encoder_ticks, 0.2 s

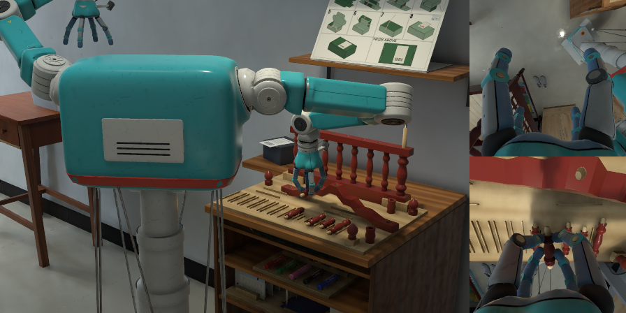R joints 10 85 -38 138 59 -74 -132, 265 -392 98, 9 -6 -99, -98 -17 -7, 24, tips 0 -15 123, 18 0 123, 0 22 122, -16 0 122. L joints 104 70 -65 87 -67 115 -44, 439 312 505, 0 0 -100, 0 -100 0, 126, tips 0 73 123, 73 0 123, 0 -73 123, -73 0 123. Torso joints 499. Base. Camera -1501 -368 746, 95 11 -30, 11 -99 -1
2160,3021,1619,3614,2717,1201,542,24,0,-15,123,18,0,123,0,22,122,-16,0,122,3236,2849,1310,3042,1286,3351,1552,126,0,73,123,73,0,123,0,-73,123,-73,0,123,499,0,0,2048

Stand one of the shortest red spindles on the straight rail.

2200,3008,1625,3619,2648,1159,576,9,0,-1,115,-3,1,112,0,2,113,-2,1,115,3236,2849,1310,3042,1286,3351,1552,126,0,73,123,73,0,123,0,-73,123,-73,0,123,499,0,0,2048
